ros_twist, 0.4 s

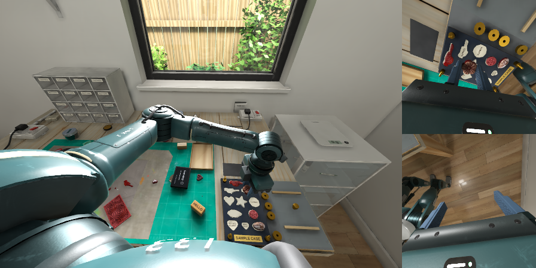R 267 -460 213, -2 0 -100, 31 -95 0, 110. L 415 14 79, -1 3 -100, -82 -57 -1, 32. Base. Head 28 40. Camera 105 39 548, 68 36 -64, 46 -89 0

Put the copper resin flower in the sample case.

right_twist: {linear: {x: 0.000, y: 0.000, z: 0.000}, angular: {x: 0.00, y: 0.00, z: 0.00}}
right_gripper: {position: 0.110}
left_twist: {linear: {x: -0.006, y: -0.070, z: -0.071}, angular: {x: 0.00, y: 0.00, z: 0.00}}
left_gripper: {position: 0.027}
cmd_vel: {linear: {x: 0.000, y: 0.000}, angular: {z: 0.000}}
head: {pan: 0.00, tilt: 0.00}
